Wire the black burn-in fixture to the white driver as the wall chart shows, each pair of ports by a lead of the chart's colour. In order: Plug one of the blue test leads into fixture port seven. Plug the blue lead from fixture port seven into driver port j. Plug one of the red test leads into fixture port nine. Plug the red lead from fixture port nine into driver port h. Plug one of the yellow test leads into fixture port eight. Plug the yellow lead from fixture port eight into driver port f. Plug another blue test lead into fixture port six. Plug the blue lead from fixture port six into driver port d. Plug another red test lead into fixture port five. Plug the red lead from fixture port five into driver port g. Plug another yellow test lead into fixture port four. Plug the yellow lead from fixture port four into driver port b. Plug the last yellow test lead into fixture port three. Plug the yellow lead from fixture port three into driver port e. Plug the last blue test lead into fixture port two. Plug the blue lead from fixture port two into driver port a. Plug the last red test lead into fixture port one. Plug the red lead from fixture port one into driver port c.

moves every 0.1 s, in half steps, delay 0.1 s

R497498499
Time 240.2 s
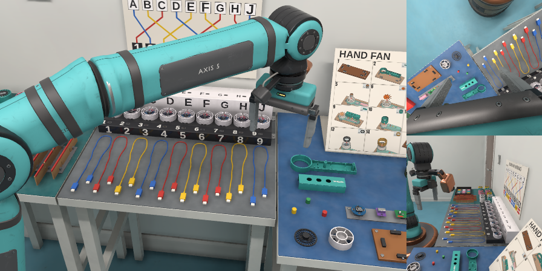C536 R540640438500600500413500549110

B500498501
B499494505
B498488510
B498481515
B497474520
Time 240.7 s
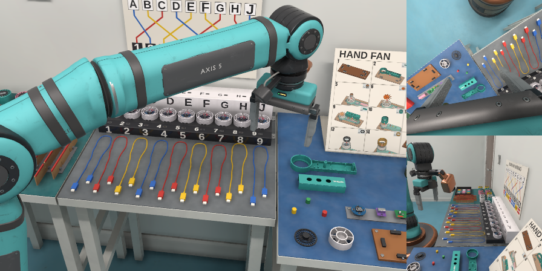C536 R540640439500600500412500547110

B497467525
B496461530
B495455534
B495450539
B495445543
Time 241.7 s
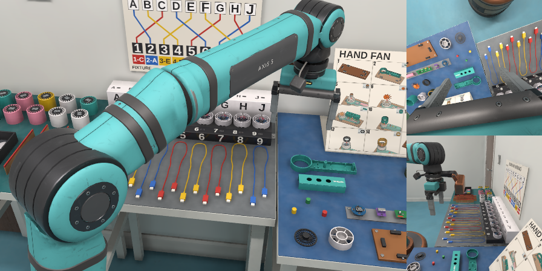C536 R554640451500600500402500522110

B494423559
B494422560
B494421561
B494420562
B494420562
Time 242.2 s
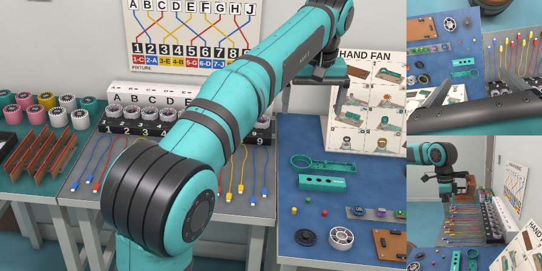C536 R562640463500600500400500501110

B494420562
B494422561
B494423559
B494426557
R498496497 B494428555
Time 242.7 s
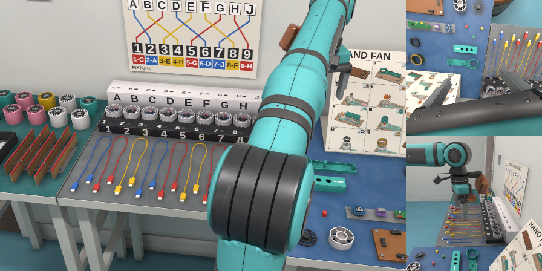C536 R567640477500600500402500480110

B494432553
B494436550
B495440547
B495445543
B495450539
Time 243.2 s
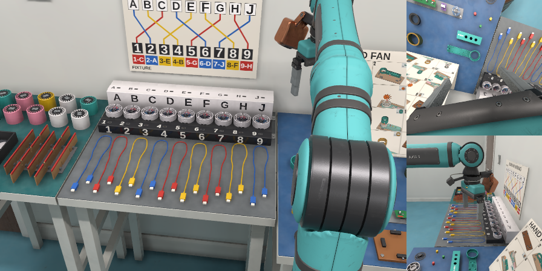C536 R570640489500600500407500463110

B495456534
B496461530
B497467525
B497474520
B497481515
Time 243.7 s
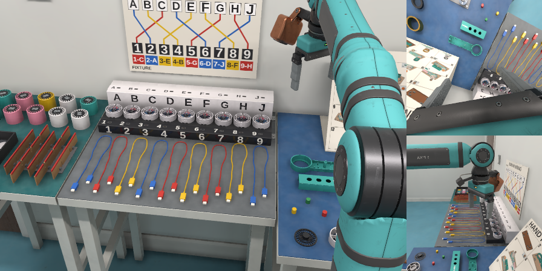C536 R570640496500600500411500454110

B498487510
B499493505
hold
hold
hold
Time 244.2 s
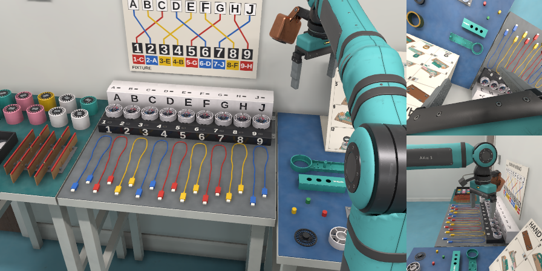C536 R570640498500600500413500451110

hold
R485512481494508499491
R469526463489516498477
R449546440481524496500
R437558429476530496487
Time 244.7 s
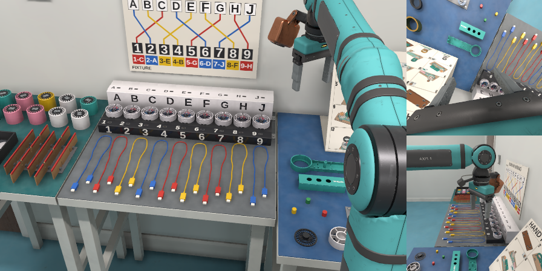C536 R568642495501600496410499456087

R431566419473534496500
R426570415471538495486
R425568413471538495500
R424568411471538495486
R423568414471538495500
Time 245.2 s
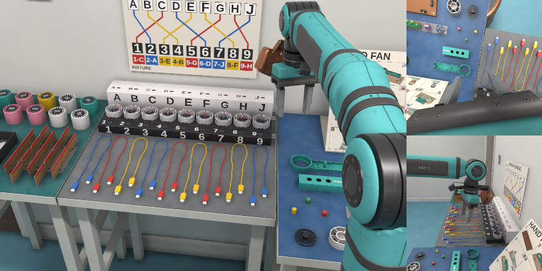C536 R555655479501598478403496478050

R422570412471538495486
R423570414471538495500
R424570416472538497492
R432574425475532497500
R444578439480528499500
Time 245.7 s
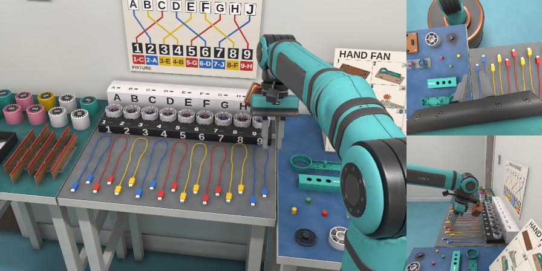C536 R540670463497592460400498504024

R464576459487518499500
R481566479
R493544490
hold
R499506498500500500500
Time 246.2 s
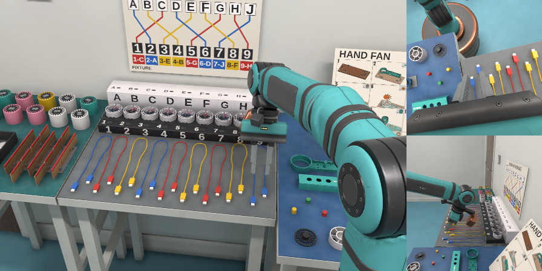C536 R535683457493588454401500514024

hold
R499498498
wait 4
R500496496
hold
hold
R496514493
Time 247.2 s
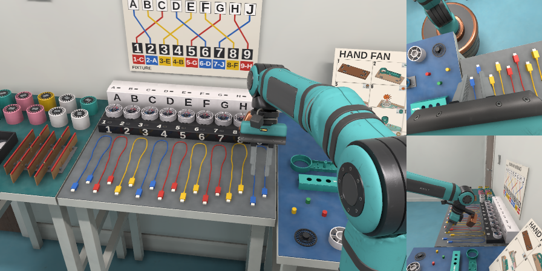C536 R534683456494588454401500514024

R491534489
R485554484
R483566480
R484566482
R487564484
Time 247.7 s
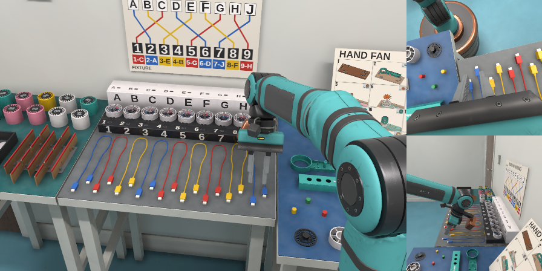C536 R533690455494588453401500514024

R493552490
R496540493
R498524497
hold
hold
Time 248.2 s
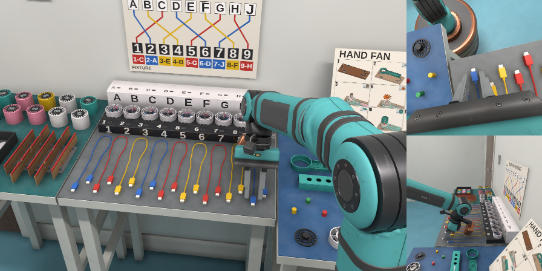C536 R531700453494588453401500514024

R499498498500500500476
hold
hold
R502498499
R502494499503500501500
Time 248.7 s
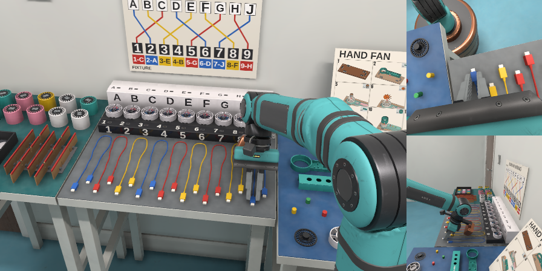C536 R531701453494588453401500514013

R502478506511500498500
R500460514519500497500
R495450529533500496500
R492452543541500493500
R486464556548500493500
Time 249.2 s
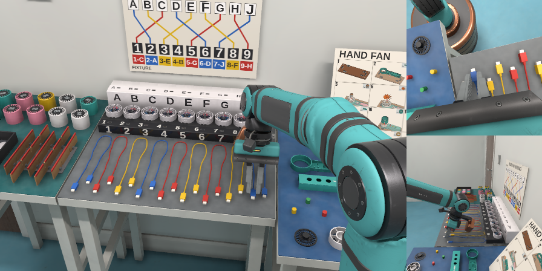C536 R531696456495593463401500514013

R485474565549500492500
R482480571549500492500
R482480571549500492500
R480480572549500492500
R481480574551500494500
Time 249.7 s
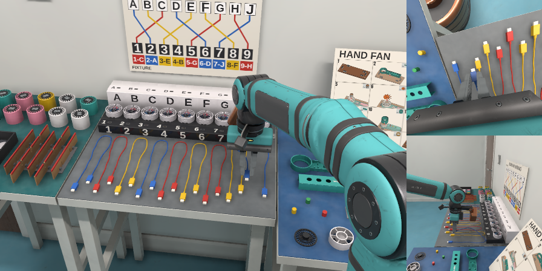C536 R528691468500600494401500514013

R480480572551500494500
R480478572552500492500
R482478571551500491500
R482476571551500491500
R482476571549500492500
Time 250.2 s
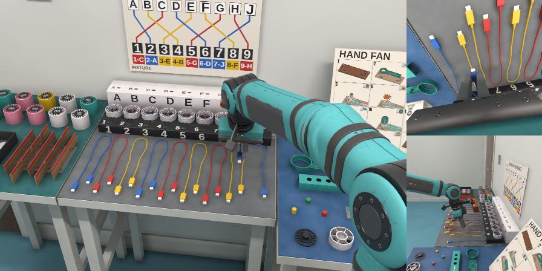C536 R524687483504596527401500514013

R480476572551500494500
R480474572551500494500
R482474571552500492500
R482476571549500492500
R481482570549498492500
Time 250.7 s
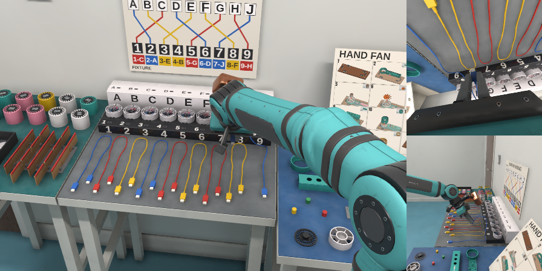C536 R520683497509582557401500515013

R480490572547498491500
R480500572545498492500
R480512572543500493500
R480522572539500494500
R483524566534500494500
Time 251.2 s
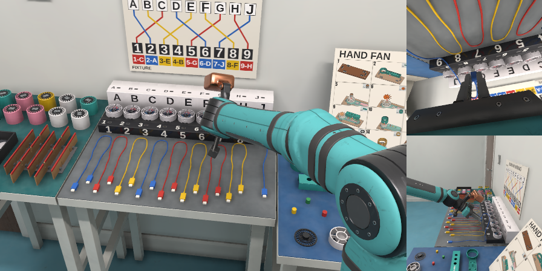C536 R516682511512561579401500515013

R485522555528498496500
R491514534
R495506518
R499498506504500500500
hold
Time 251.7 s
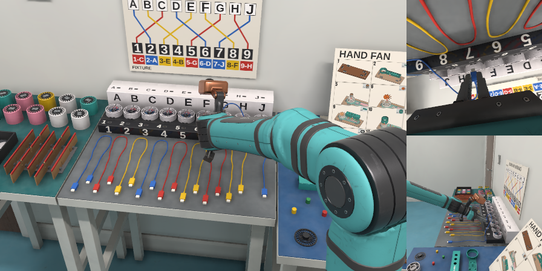C536 R513686520512548587401500514013

hold
hold
R501506497502500499500
R500514496
R498520497
R498518497502500499500
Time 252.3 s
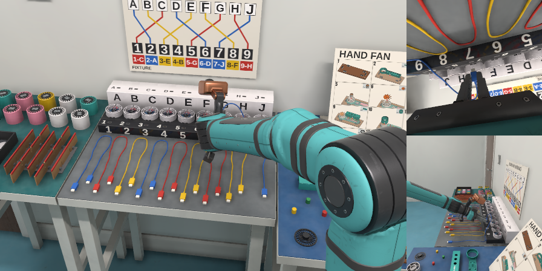C536 R513687520513547587401500514013

R499518498
R501516497
R501518497
R501518497
R501522497
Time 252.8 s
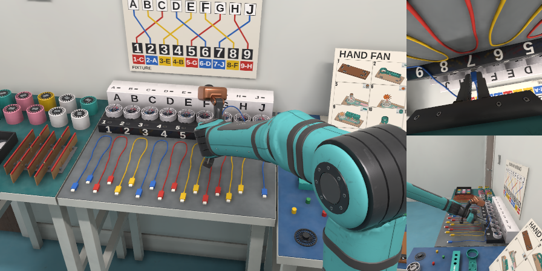C536 R513691520513546588401501514013

R501526497497500499500
R499526498
hold
hold
R499506498
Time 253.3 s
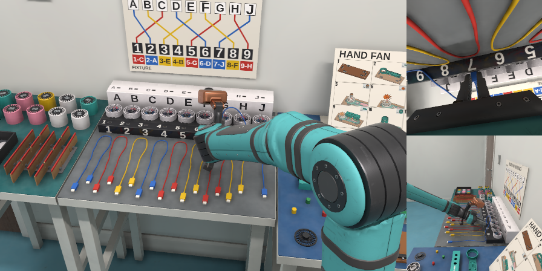C536 R513692520513545589401501514013

R499494498
R499492498
hold
hold
hold
